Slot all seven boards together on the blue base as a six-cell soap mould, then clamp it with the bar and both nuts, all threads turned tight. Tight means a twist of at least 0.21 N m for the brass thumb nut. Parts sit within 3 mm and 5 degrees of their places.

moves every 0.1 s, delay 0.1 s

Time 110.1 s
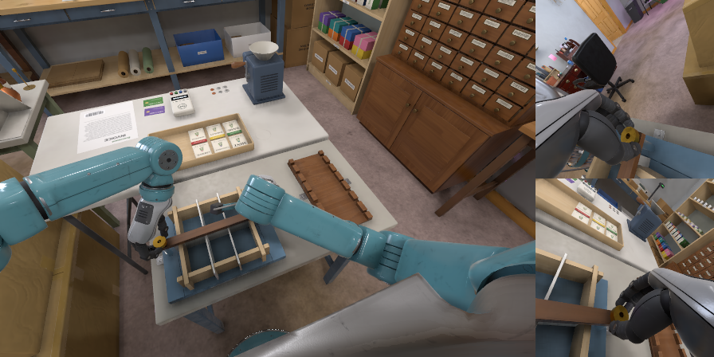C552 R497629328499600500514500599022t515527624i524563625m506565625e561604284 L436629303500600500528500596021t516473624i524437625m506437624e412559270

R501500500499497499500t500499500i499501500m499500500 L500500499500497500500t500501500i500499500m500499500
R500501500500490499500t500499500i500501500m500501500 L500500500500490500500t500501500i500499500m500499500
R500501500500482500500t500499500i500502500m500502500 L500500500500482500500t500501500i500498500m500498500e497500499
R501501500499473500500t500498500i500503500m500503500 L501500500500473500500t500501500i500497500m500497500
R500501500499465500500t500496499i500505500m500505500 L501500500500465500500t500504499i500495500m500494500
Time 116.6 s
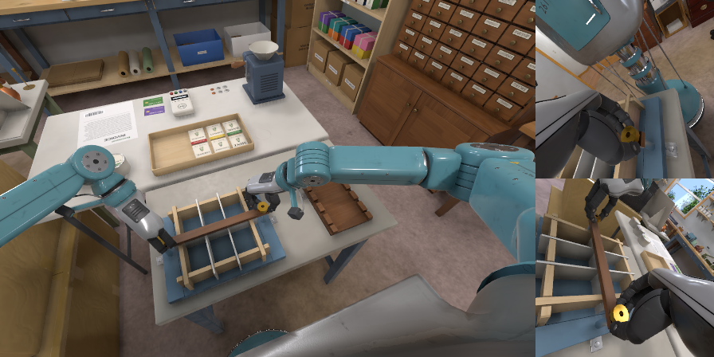C552 R498629328502600499413502548021t514527624i523564625m506563624e591571309 L437629303501600500421500561021t515472624i524436625m506437624e396567254

R499499500501552501500t505523493i499490498m500491497 L500500499500551501500t502478493
R499499500501551501500t504524492i499489497m500490496 L500500499499551501500t503479493i498512496m500505498
R499499500501551500500m500491497e459526493 L500500499499551501500t503480494i498511496m500504498e522486520
R499499500501545500500t504522493i499491497m499492497 L499500499500545501500t503482495i498510497m500503499e515482516
R499499500501537500500t504519494i499492497m499493497 L499500499500536501500t502483495
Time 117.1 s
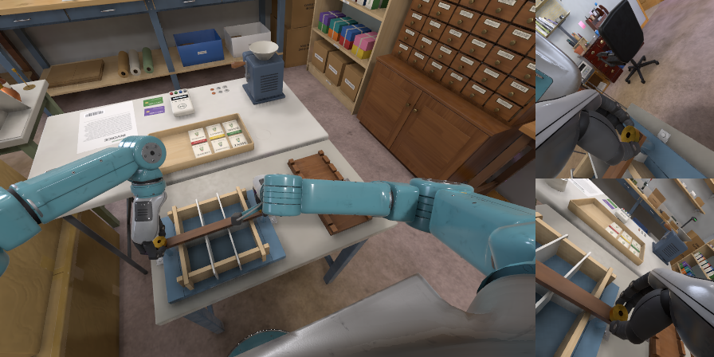C552 R498629328500600499478501598020t515528624i524564625m507562624e577587304 L437629303501600500492500600021t515472624i524436625m506437624e410561268

R499499500500524500500t504517495i499493498m500494498 L499500499500523501500
Rt503515496i499494498m500495498
hold
Rt503514496m500495498
Rt503513497i499495499m500496498 Lt502483495
Rt501506499i499498499m500498499 Lt501492498i499504499m500502499
R498499500501498500500t500499500i500501500m499500500 L499500500500498500500t500501500i500499500m500499500
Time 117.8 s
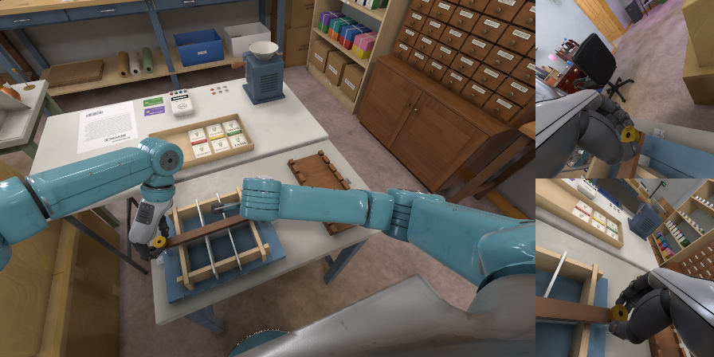C552 R498629328500600499514501599021t515527624i524564625m506563624e567592301 L437629303500600500528500596021t515472624i524436625m506437624e412558271

R498499500501493500500m500501500 L499500500500492500500t500501500i500499500
R499499500500486500500t500499500i500501500m500502500e513492506 L499500500500485500500t500501500i500498500m500498500
R499499500500477500500t500498500i500502500m500502500 L500500500500476500500t500502500i500498500m500498500
R499500501500468500500t500496500i500504500m500504500 L500500500500468500500t501503500i500496500m500496500
R500500500500458500500i500505500m500507500 L500500500500459500500t501503500e485504490
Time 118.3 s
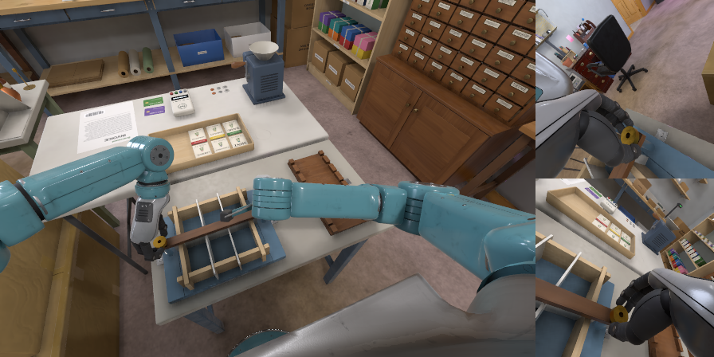C552 R497629328500600500487500599027t514524624i524567625m506566625e572589303 L437629303500600500501500600027t514476624i524433625m506434624e411559270

R500500499499451500500t501498500m501506500 L501500500500451500500i500497500
R500500499499447500500m501503500 L501500500500447500500i500498500m500498501
R500500499499445501500e527464512 L500500500500446499500m500498501e467506471
R500500499499448501500e516461517 L500500500500449499500i500499500m500498501
R500499500499453501500e503457522 L500500501500453499500
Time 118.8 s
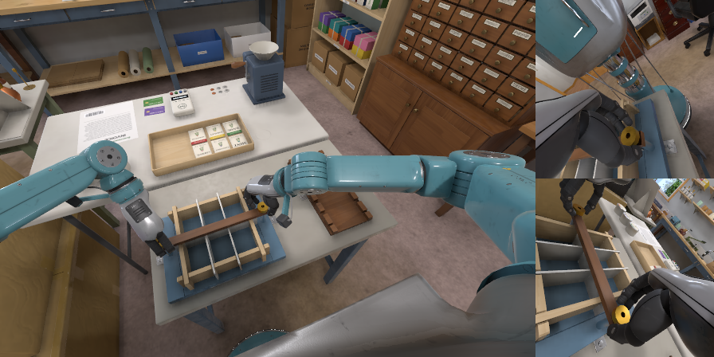C552 R497629327501600500413501549035t515522624i524571625m507572625e590574308 L437629303500600500421500561034t515478624i524429625m506430625e399563260

R500499501499456501500e493458523 L501500501501456499500
R501499502500460501500e487468519 L500500501501459500500m500499500
R501500502500462500500 L500500500500462500500
R501500501499462500500 L501500500500462499500
R500499500499459500500 L500500500501459500500
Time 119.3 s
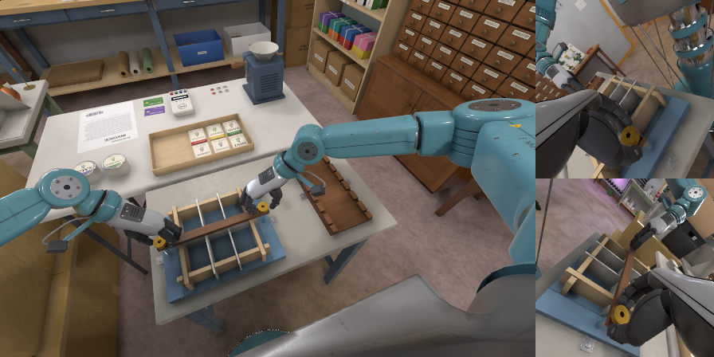C552 R498629328501600501403501475035t515522624i524571625m507572625e586558318 L437629303500600499401500488035t515478624i524429625m506428625e386563243

R499499499500457500500 L499500500501457500500
R499500499500456500500 L500500500500457499500e491503475
R500500499500457500500 L501500500500458499500e498519475
R500500500500456500500 L502500500501457500500e507535474
R501500500500452499500 L500500500500452500500e515541477
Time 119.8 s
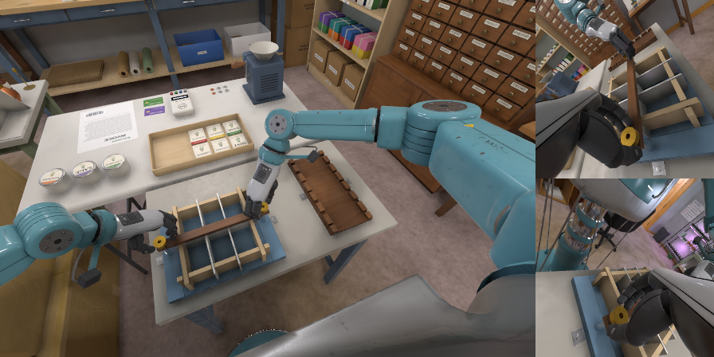C552 R498629327500600500443500418035t515522624i524571625m507572625e570561322 L437629303500600499432499427035t515478624i524429625m506428625e380565229

R501500500501447499500 L498499501501447500500
R501501500501445499500e452493500 L498500501501444501500
R501500501501445499500 L499500501501444501500
R501500502501445499500 L499500501500444500500
R501500501501448499500e472492497 L499500500500447500500
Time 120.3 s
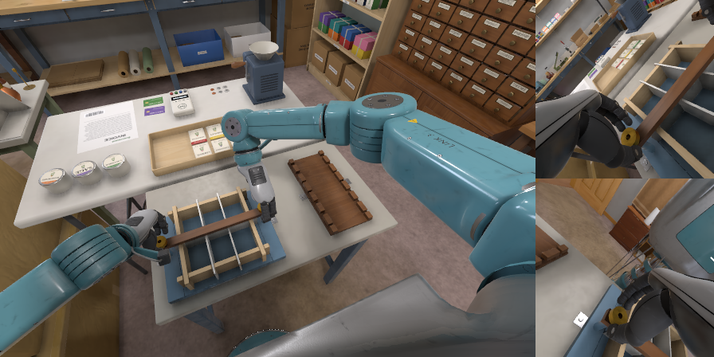C552 R498629327499600500544500410035t515522624i524571625m507572625e547559322 L437629304501600501530500405035t515478624i524429625m506428625e392585225

R501500501501456499500 L500500499499456501500
R500500501501467500500 L500500499499467502500
R500501501501483500500 L501501499499482501500t500499500
hold
hold
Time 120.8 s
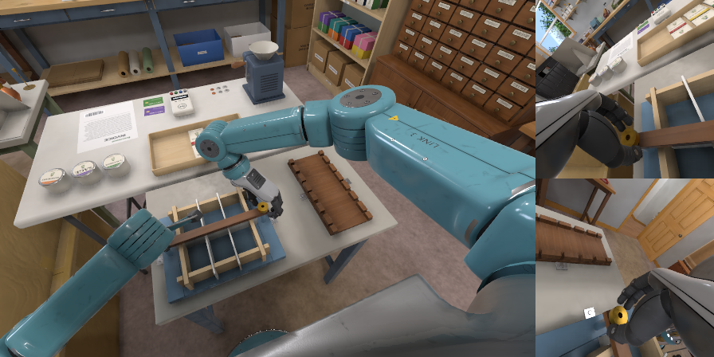C552 R498629327499600500586500450035t515522624i524571625m507572625e538556321 L436629303500600501579500438035t515478624i524429625m506428625e409596233

R500500500500500500500
R500500500
Rt500504500i500498500m500497500 Lt500497500i500504500m500504500
Rt500505500i500497500m500496500 Lt500496500i500505500m500505500
Rt500505500i500497500m500496500 Lt500496500i500505500
Rt499500500i500497501m500496501 Lt500501500i500504500m500504500
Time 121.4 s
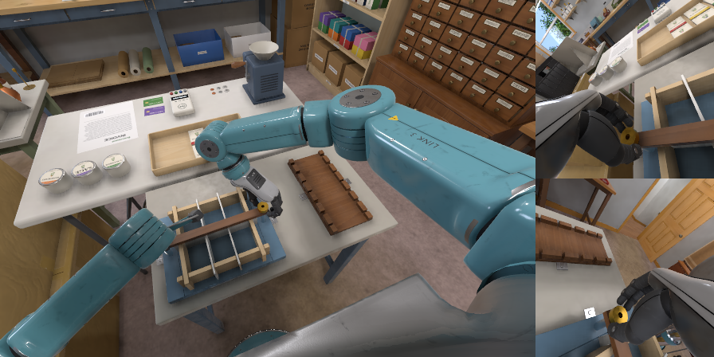C552 R498629327499600500586500450030t516524624i524569625m507569625e538556321 L436629303500600500578500438028t515476624i524432625m506432625e409596234

Rt500499500i500497501m500496501 Lt500494499i500502499m500502499
Ri500496500m500497500 Lt501482495i499506498m500506497
Rt500508499i500498499m500498499 Lt503470490i498512496m500511495
Rt501520495i499494498m499494497 Lt503466486i498514495m499514494
Rt503532489i498489496m499489495
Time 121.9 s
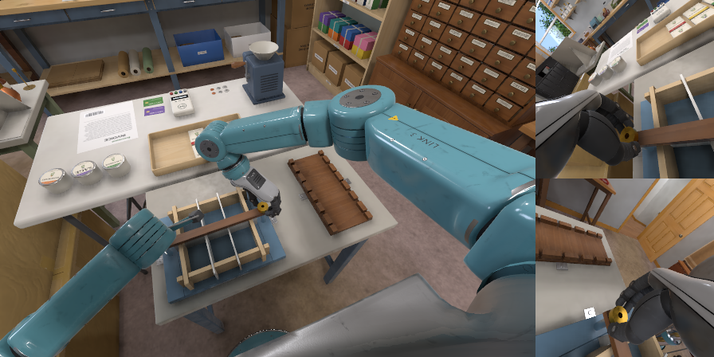C552 R498629327499600500586501450024t515525625i524565625m507564625e538556321 L437629303500600500578500438020t516472624i523437624m506436624e409596234

Rt503533487i498487495m499487494 Lt503466486i498515495m499516494
Ri498486496m499486494 Lt503468487i498514496m500515494
R501500499500501499500t503530489i498487496 L498500500500501501500t502471489i498512496m500513495
R501500499500503499500t502528490i498489496m500488495 L498500500500503501500t502475491i499509497m500510496
R501500499500508500500t502524492i499491497m501491497 L498500500500508500500t501480494i499506498m500507497
R501500499500515500500t501519494i499494498m501494498 L498500501500515500500t500485496i499504499m500505499e484492494
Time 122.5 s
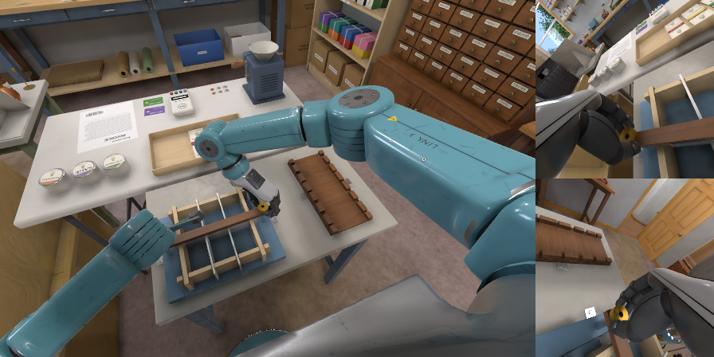C552 R498629327500600500586500448020t515528624i523563625m505562624e537556321 L437629303500600500577501436020t516472624i524438624m506437624e409596233

R501500499500525500500t501516496i499495499m500495498 L499500501500524500500t499487497i499503499m500504499
R501500499499534500500t501513497i499497499m500496498e513503502 L499500501500533500500t499489497i500502499m500503499
R501500499499543500500t501512497m500497498 L499500501500542500500
R500500499500548500500t501511497i499497499m500497499 L499500501500549500500
R500500499500550500500t501512497m500496499 L499500500500551500500t499483495i499504499m500505498e464466486
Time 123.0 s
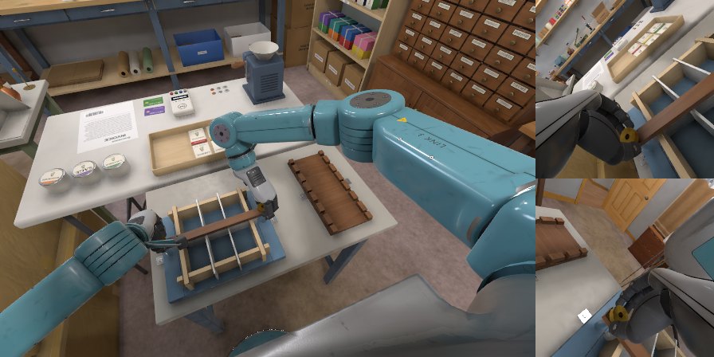C552 R498629327500600501550501413022t515526624i524564625m506564625e543558322 L437629303500600500537500407021t516473624i524438624m506437624e396589227

R500500499499551500500t502517496i499494499m500493498e541504502 L499500500501550499500t500478493i499507498m500508497
R500500499499550500500t503521494i499492498m500492497 L499500501500549499500t500475491i498509497m500509496
R500500499499549500500 L500500501500548499500m500510496
R500500500499547501500t504520494i499494498e545500495 L499500501501547499500t500475491i499509497e490473516
R500500500500545501500t504517495i499495498m500494497 L499500501501545499500
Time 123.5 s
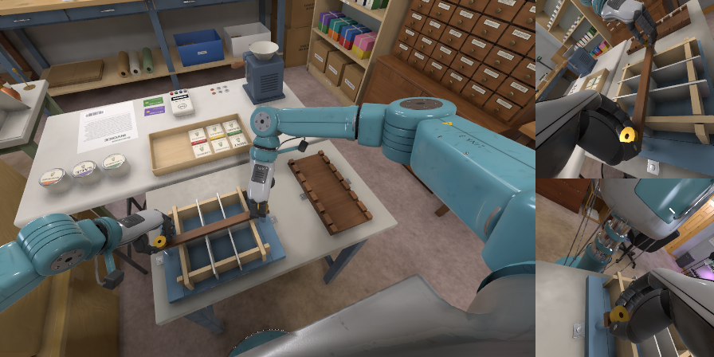C552 R498629327501600501470501405021t514527624i524563625m506564625e564561323 L437629303499600499457499410020t516472624i523438624m506437624e382573225

R500500500500546500500t504516496m500494498 L499500502500545499500t500476492
R500500500499547500500 L500500502500547500500t499479494i498508498m500509497
R500500500499545501500t503518495i499493498m499492497 L500499502500545500500t499481494i498507498m500508497
R500500500500541501500 L500499502500541499500t498482495i499506499m500507498
R500500499500539501500 L501500502500538499500t498485496i499505499m500506498
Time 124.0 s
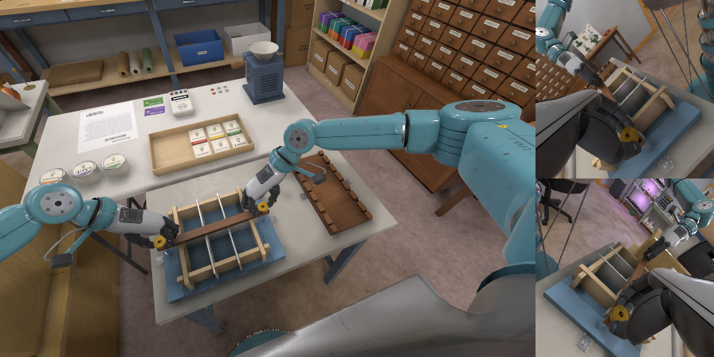C552 R498629328501600500406501466021t515528624i524564625m506564625e583559319 L437629303500600500402500480020t516472624i524438625m506436624e385568238

R500500499500538501500 L501500501501538500500t498486497
R500500499500537501500 L501500501501538500500t498488497i499504499m500505498
R500500500500539500500 L501500501500540500500t497489497i499503499m500504498
R500500500500545500500 L501500501500545501500t497490497e527489536
R500500500500549501500 L501500501500549501500m500504499
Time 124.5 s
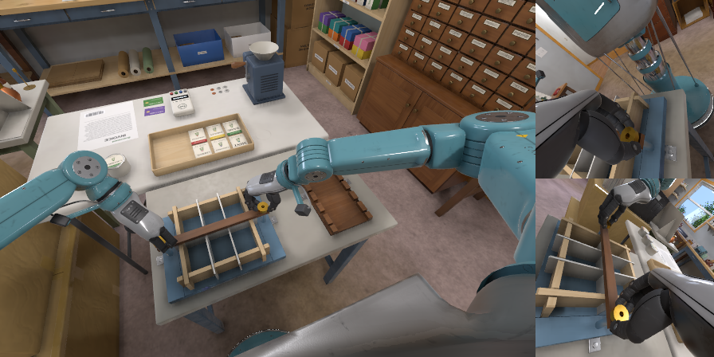C552 R498629328501600500406501535021t514528624i524564625m506564625e590562315 L437629303501600500413501549021t516473624i524437625m507436625e395568253

R500499501500551501500 L501500501500550500500t498488497i500504499m499505499
R500499501501551500500t504516495 L501500500500551500500t498484495i499506498m499508497e528491525
R500499501501551500500 L501500500500551500500t498483495i499507498
R501499501501548500500e460526496 L501500500500548501500i499506498e519484518
R501499500501541500500 L501499500500540501500
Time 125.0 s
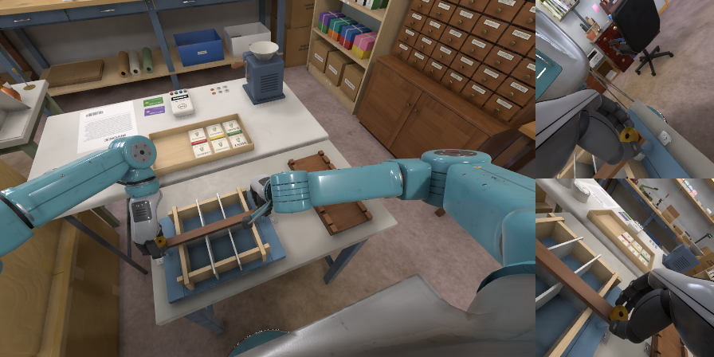C552 R498629328500600499470501595021t515528624i524564625m506564625e579578311 L436629303501600500485500599021t516472624i524437625m506436625e409562267

R500499500501530500500 L501499500499529500500
R500499500500515499500t502518495i498492498 L501500500499515500500
L501500499500505500500
hold
hold
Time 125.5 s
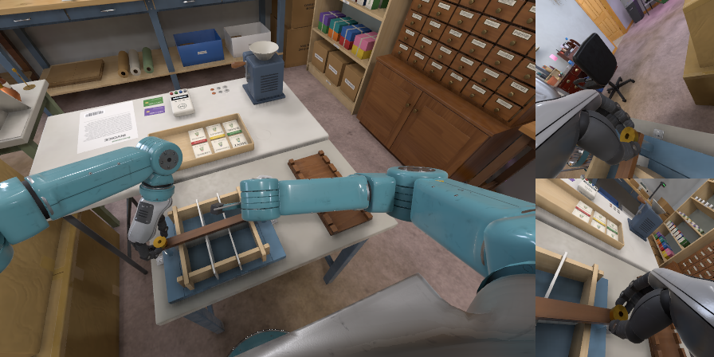C552 R498629328500600499514501599021t516528624i524564625m506564625e568584308 L436629303500600500528500596021t516472624i524438625m506436625e412559271

Rt502517495
hold
Rt502516496m501493498
R501498501
hold
Rt501515496i499493498m500494498
Rt501513496i499495498m500496498
R500499500t501511497
Ri499496498e500508493
Rt501513497i499495499m500495498e499520482
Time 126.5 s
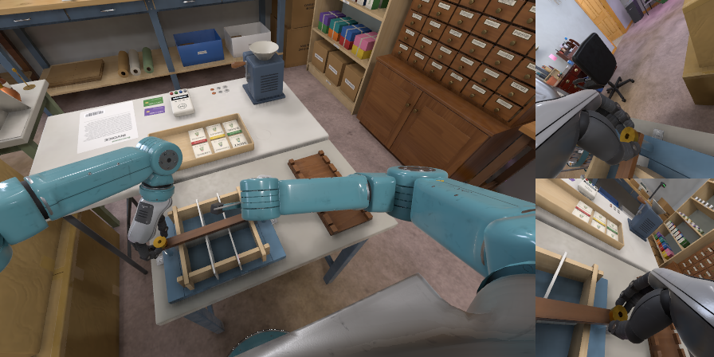C552 R498629328500600499514500599022t516527624i524564625m507564625e568584309 L436629303500600500528500596021t516472624i524438625m506436625e412559270

Rt501518495i498492498m499493497e497527474
Rt501520494m499492497e495528470
Rt501519495e493526469
Rt502518495m500493497e490524468
Rt501517495e488522466
